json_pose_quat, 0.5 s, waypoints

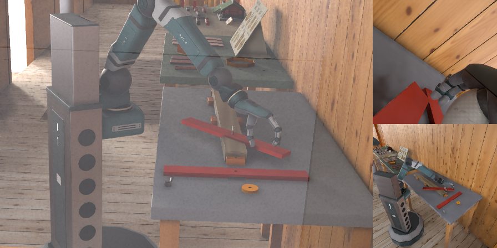R 295 -591 885, 3 -32 -95, 44 -85 30, 66, tips 16 7 124, 21 87 126, 4 87 125. Base. Camera -757 -1937 1509, 47 82 -32, 87 -49 5
{"arm": {"position": [0.295, -0.591, 0.885], "rotation": [0.163, 0.961, 0.224, -0.021], "gripper": 0.066, "thumb": [0.016, 0.007, 0.124], "index": [0.021, 0.087, 0.126], "middle": [0.004, 0.087, 0.125]}, "base": [0.000, 0.000, 0.000]}

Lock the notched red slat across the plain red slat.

{"arm": {"position": [0.247, -0.611, 0.911], "rotation": [0.112, 0.987, 0.111, 0.037], "gripper": 0.063, "thumb": [0.015, 0.008, 0.124], "index": [0.021, 0.086, 0.126], "middle": [0.004, 0.086, 0.125]}}
